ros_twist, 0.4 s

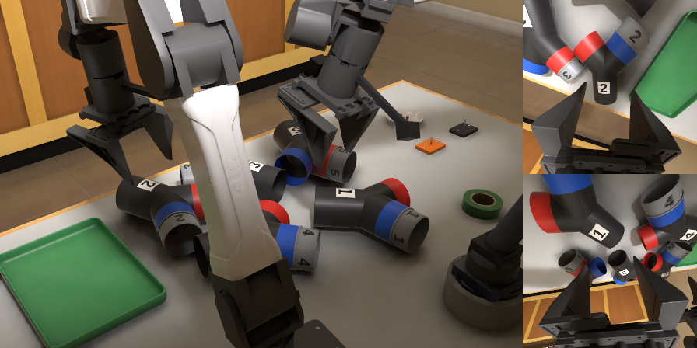R 252 57 127, 29 15 -94, -27 96 7, 75. L 393 297 111, -2 -10 -99, -33 94 -9, 75. Camera -314 537 545, 72 -45 -53, -53 -85 0

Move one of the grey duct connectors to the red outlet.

right_twist: {linear: {x: -0.056, y: 0.131, z: 0.016}, angular: {x: 0.46, y: -0.92, z: 0.56}}
right_gripper: {position: 0.075}
left_twist: {linear: {x: 0.074, y: 0.022, z: -0.028}, angular: {x: -0.10, y: 0.09, z: 0.44}}
left_gripper: {position: 0.075}
